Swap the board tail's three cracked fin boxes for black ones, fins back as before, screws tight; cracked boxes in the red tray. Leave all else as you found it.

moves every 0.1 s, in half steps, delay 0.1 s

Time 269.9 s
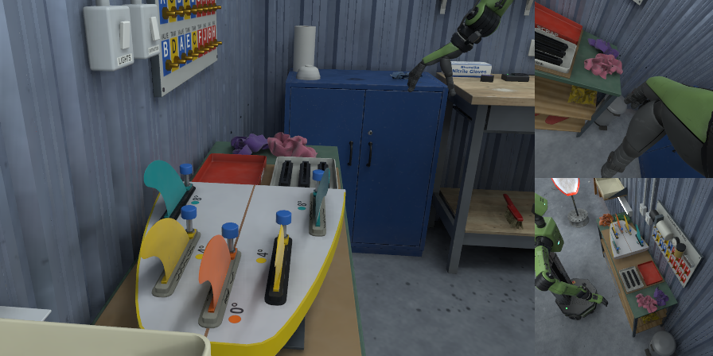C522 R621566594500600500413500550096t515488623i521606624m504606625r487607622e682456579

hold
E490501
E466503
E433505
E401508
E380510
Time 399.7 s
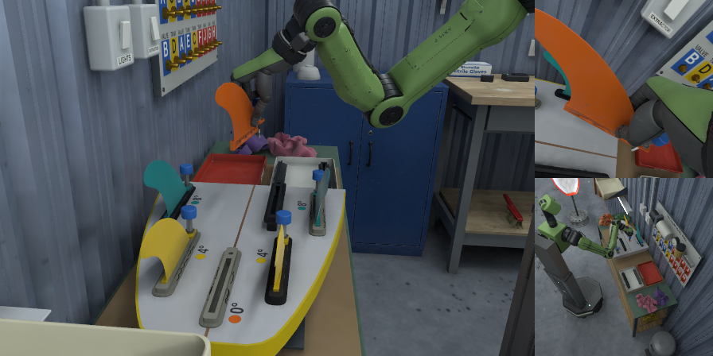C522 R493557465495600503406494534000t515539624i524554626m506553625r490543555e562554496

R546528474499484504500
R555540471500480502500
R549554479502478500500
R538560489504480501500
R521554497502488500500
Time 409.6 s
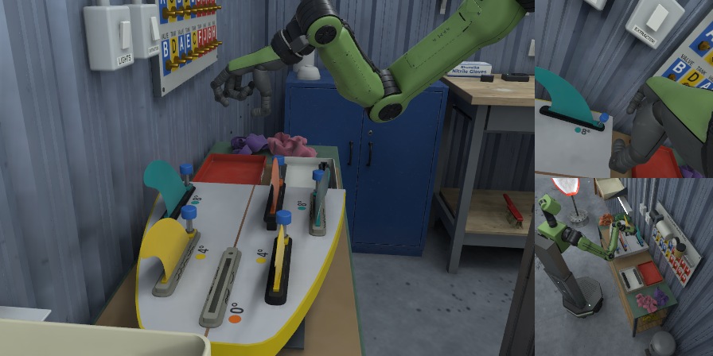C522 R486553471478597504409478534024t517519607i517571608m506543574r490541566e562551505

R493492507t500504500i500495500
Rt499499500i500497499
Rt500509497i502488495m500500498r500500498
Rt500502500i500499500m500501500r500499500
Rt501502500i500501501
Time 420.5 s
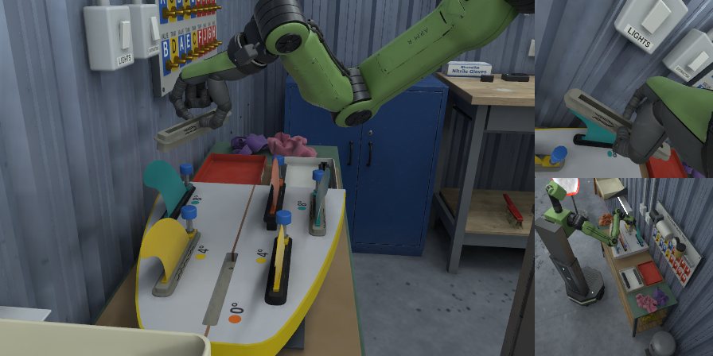C522 R473553444482597513415478548006t518532606i519561608m506545563r490543556e541548474

B500500418
B500500418
B500500418
B500500420
B500500422
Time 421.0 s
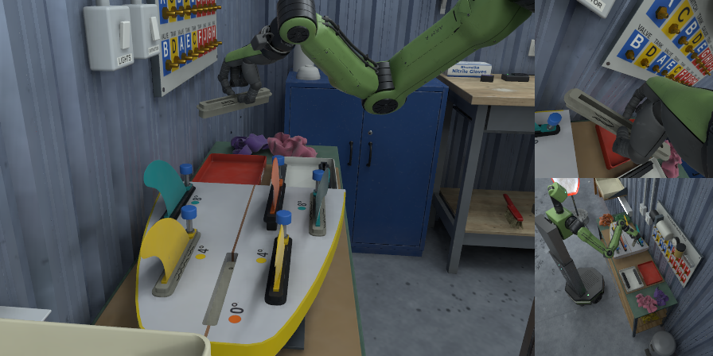C522 R488553492486597518433478571006t518532606i519561608m506545563r490543556e562548500

B500500427
B500500432
B500500438
B500500445
B500500452
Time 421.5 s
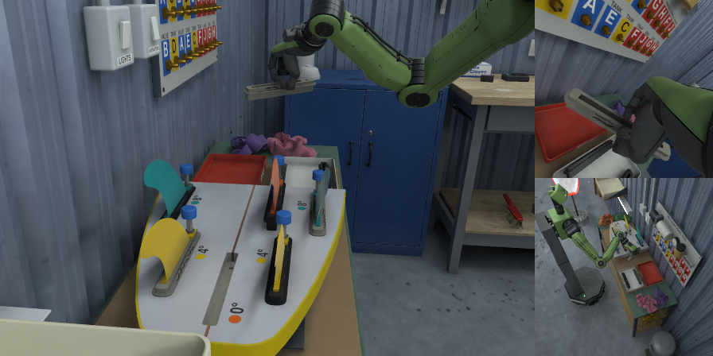C522 R514553531492597521455478587006t518532606i519561608m506545563r490543556e591548520

B500500460
B500500469
B500500478
R499498498 B500500488
hold
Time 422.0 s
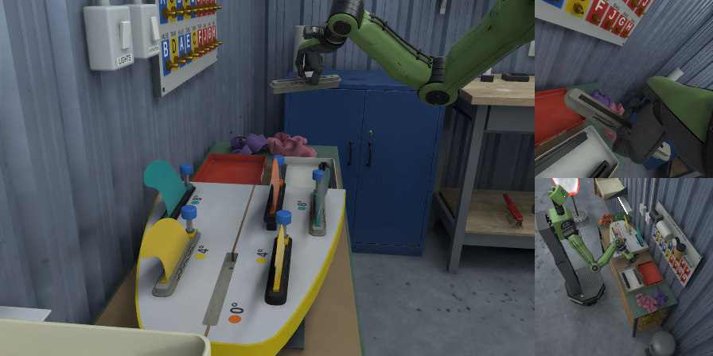C522 R526553543494597522465478591006t518532606i519561608m506545563r490543556e601548524

R499500498t501508496i501490494r500501500
R499500498
hold
hold
R483516498490504499500
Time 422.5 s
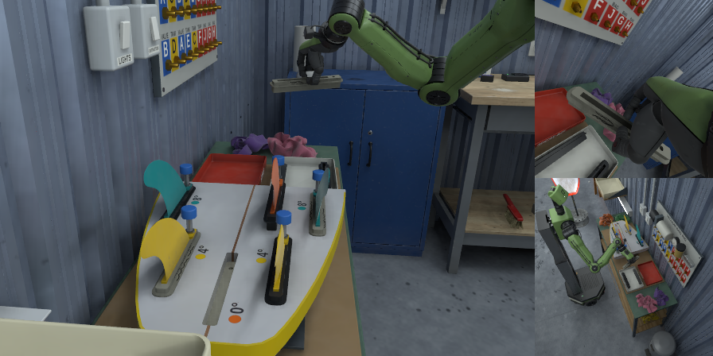C522 R526553543494597522465478591006t519532606i519561608m506545563r490543556e601548524

R461534497480508497500
R438552496475506496500
R421562498475500496500
R412564503480490497500
R410562507488478500500
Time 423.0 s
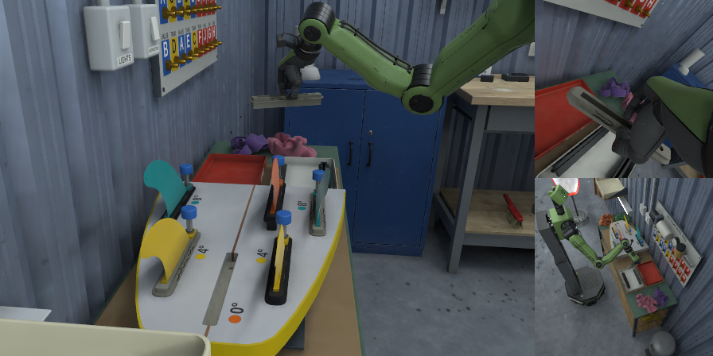C522 R512565541498600503467497594006t519532606i519561608m506545563r490543556e590551515

R411562509497470502500
R415560509503464501500
R427556509506462499500
R441548510510462497500
R463538512514464492500
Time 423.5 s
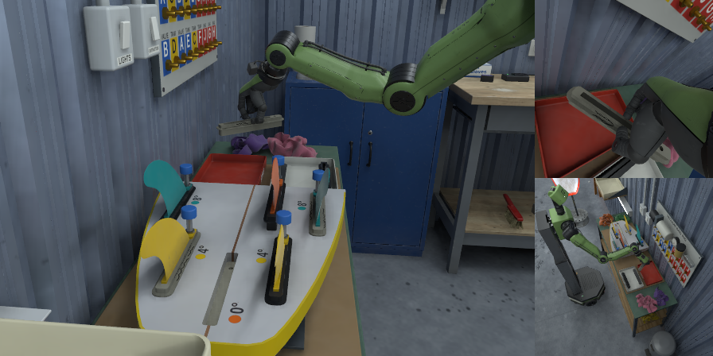C522 R490581544500600501441499580006t519532606i519561608m506545563r490544556e577550506

R481530511516464491500
R492522511517466490500
R497518511519468489500
R499516510518468487500
R500518509518468487500
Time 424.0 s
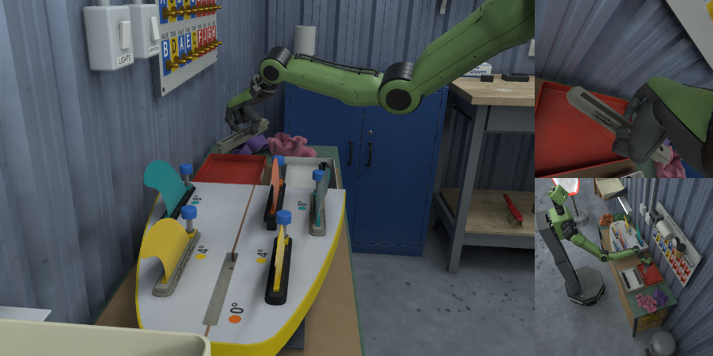C522 R486588547507598518418496557006t519532606i519561608m506545563r490544556e574549505

R501516511519470489500
R503518510519470489500
R504522511520470486500
R504530511518472487500
R502538508511480491500
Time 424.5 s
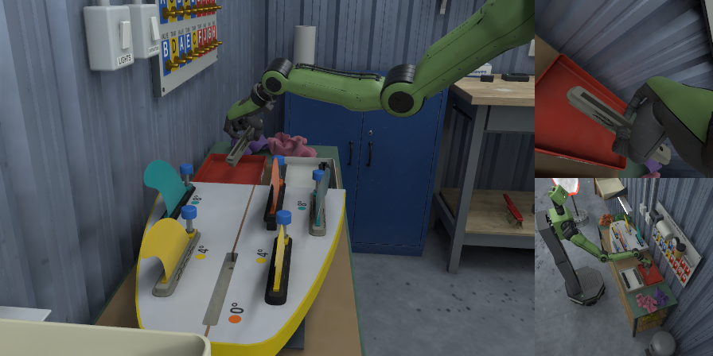C522 R487594551511591539404499529006t519532606i519561608m506545563r490544556e575550504

R500548504504490495500
R498548501500496500500
R499540498498498501500
R502524499
hold
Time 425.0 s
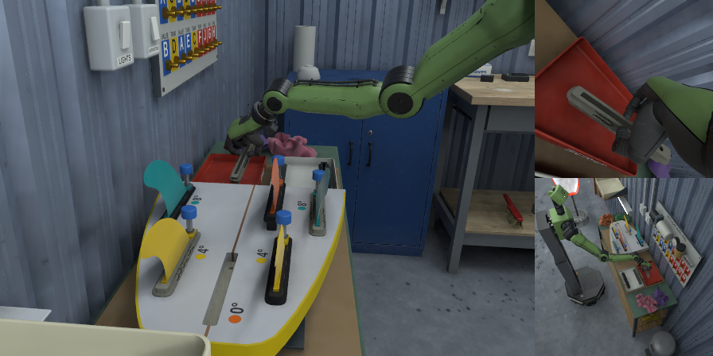C522 R487605552510591541403500523006t519532606i519561608m506545563r490544556e574550503

R500500500
hold
hold
R499504498
R500508500
R500510500
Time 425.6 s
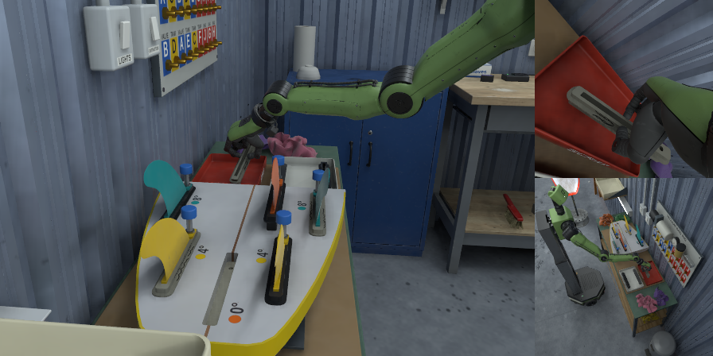C522 R487606552510591541403500523006t519532606i519561608m506545563r490544556e574550502

R500510500499500498500
R499510498
R500510500
R500510500
R500510500
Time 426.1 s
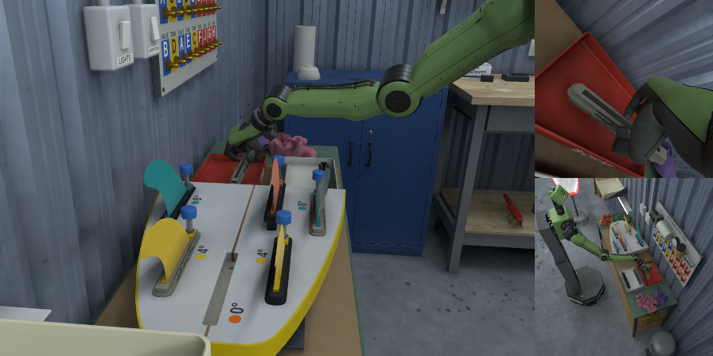C522 R487609552510591540403501523006t519532606i519561608m506545563r490544556e573549502

R500508500500500500500
R500508500499500498500
R500510500
R500508500t499508496
R500508500
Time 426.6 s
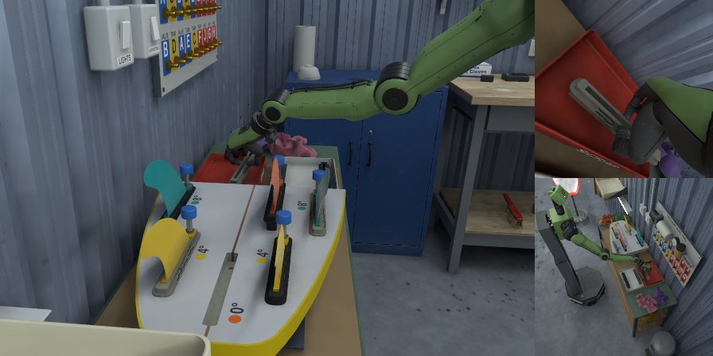C522 R487612552511591539403502523006t519532607i519560608m506545563r490544556e571548502

R500508500
R501508502
R501508502500500500500
R503508501
R502508499
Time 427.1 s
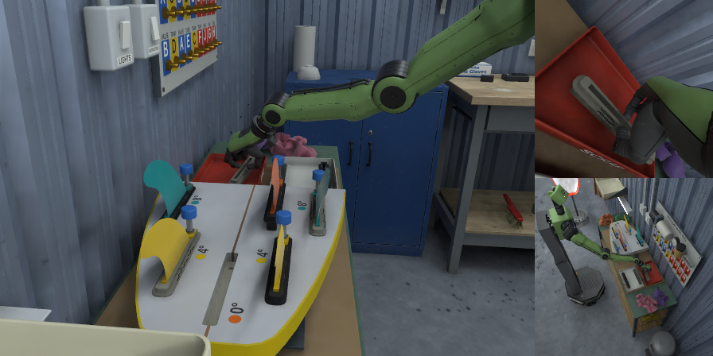C522 R487614552511592539403502523006t519532607i519560608m506545563r490544556e570547501

R500508500
R500508500500500500500
R500506500
R501506502
R501508502
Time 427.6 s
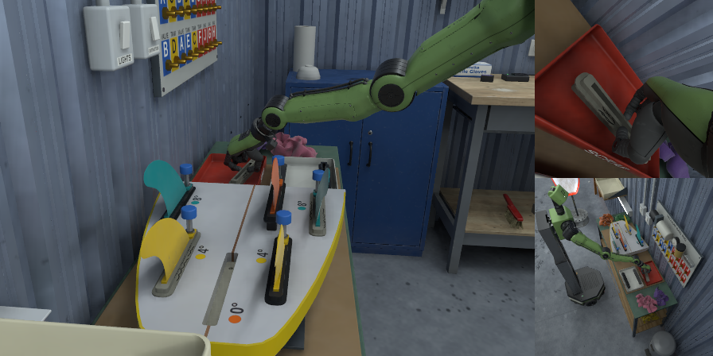C522 R487616552510592538403502523006t519532607i519560608m506545563r490544556e569546501

R501510502
R501500502
hold
hold
hold
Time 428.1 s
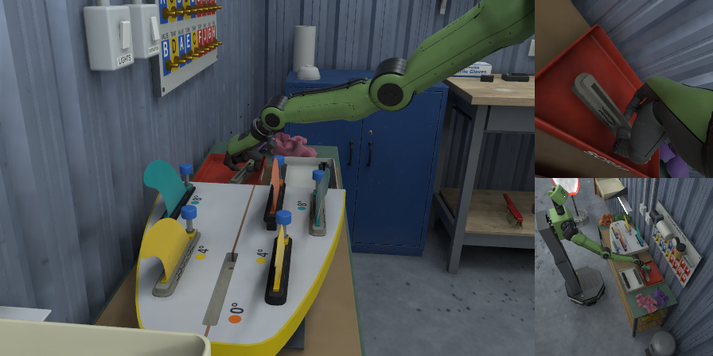C522 R487616552510592538403502523006t519532607i519560608m506545563r490544556e568546501

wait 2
Rt500504498i501495498
R503502501t501500500i500499500
Rt500498500i500501500
Rt500497501i500503500
Rt500496501i500504500
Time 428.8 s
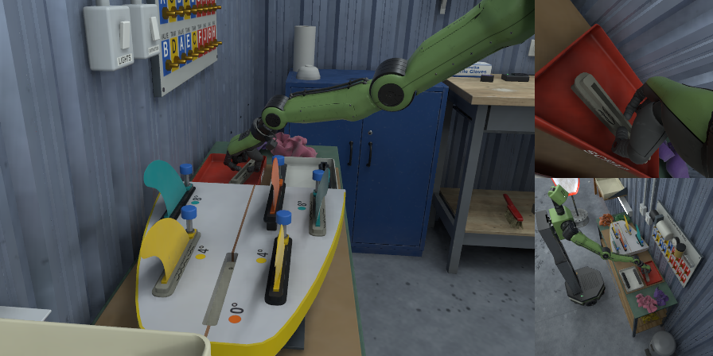C522 R487616552510592538403502523007t519531607i519561608m506545563r490544556e569546501

Rt500497500
hold
hold
R500500500t499498500i499501501
hold
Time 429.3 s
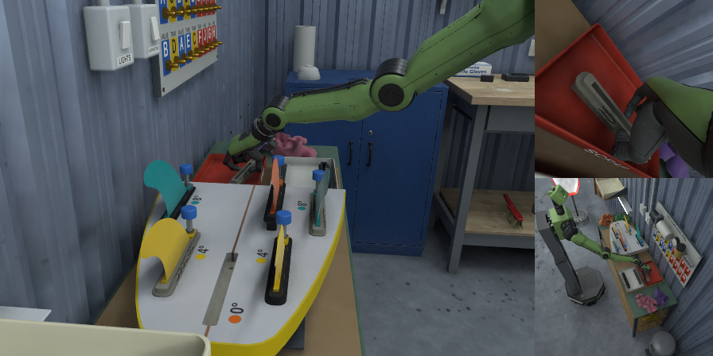C522 R487616552511592538403502523012t519528606i519564607m506545563r490544556e569546501

Rt500499500
hold
Ri500501500
R500492500
R500476500499502498500i500501500
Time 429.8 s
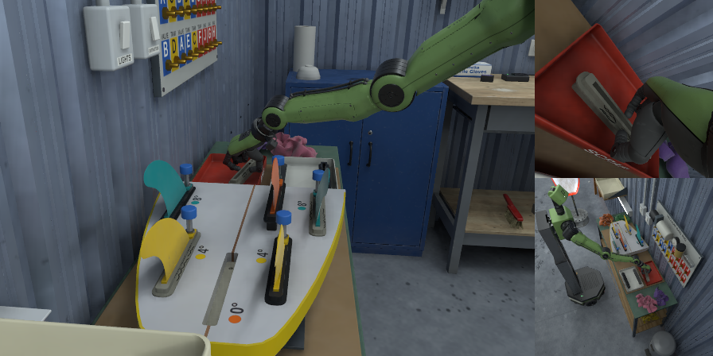C522 R487616552511592538403502523014t518527606i518565608m506545563r490544556e569547501

R500460500499504498500t500501500i500501500m500499503r500499502
R502450499500506500500t499501500m500499507r500499505
R509452500494518501500m500498507r500499505
R518460504481536504500m500500506r500499505
R525472509475552505500m500500504r500499505
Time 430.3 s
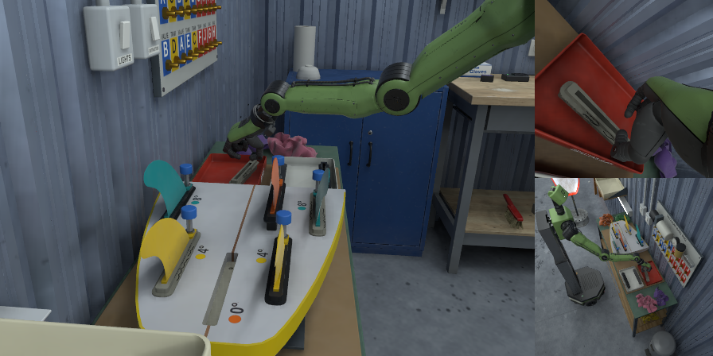C522 R489605552515593533406503533012t518527606i518566608m506543570r490542561e573548503

R529486511473558506500m500500503r500498504
R529496511474558508500m500500502
R529502511476560507500
R531504510478560506500r500500501
R530506508480560505500
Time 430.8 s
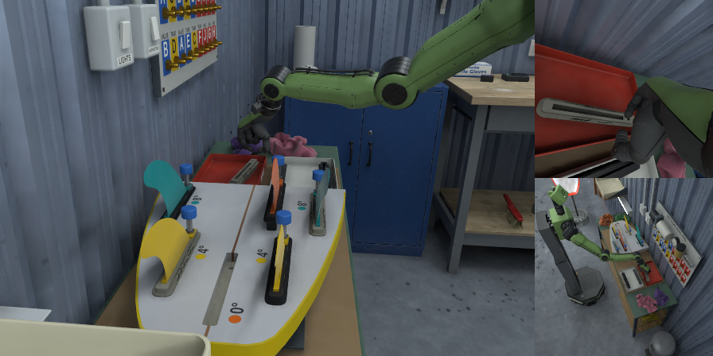C522 R496603553519598504431510572012t518527606i518566608m506543574r490540566e572546506

R532506507481562504500
R532506507484562504500
R534508508488564502500
R534508508489564501500
R535508505491564500500
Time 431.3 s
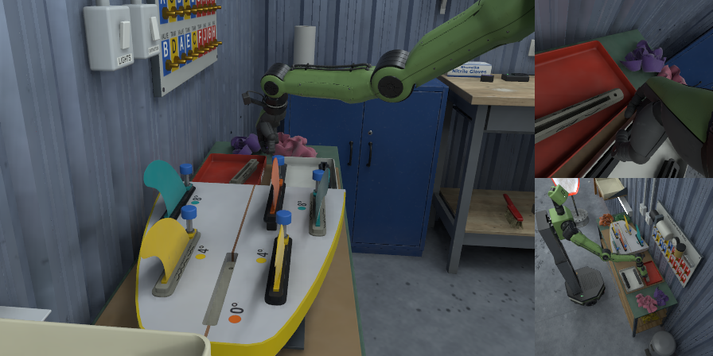C522 R503605554510597479481522596012t518527606i518566608m506544574r490540566e570542508

R536510503493564499500
R536508503495564498500
R537506500496564497500
R537506500500564496500
R538508499503564496500
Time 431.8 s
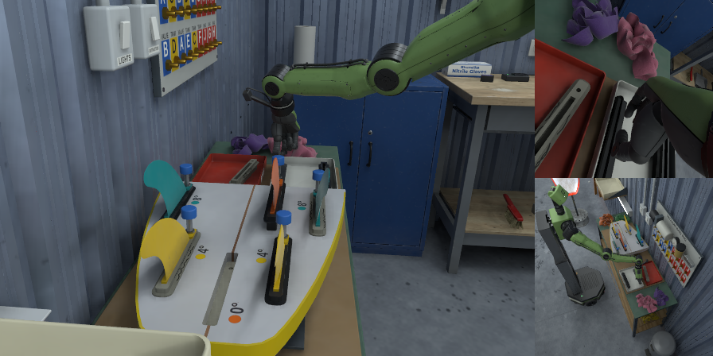C522 R512607555495596472538528588012t518527606i518566608m506544574r490540566e569539509

R538508499504564495500
R537508497509564495500
R538506495509562492500
R543506487509562488500
R548500480509562483500
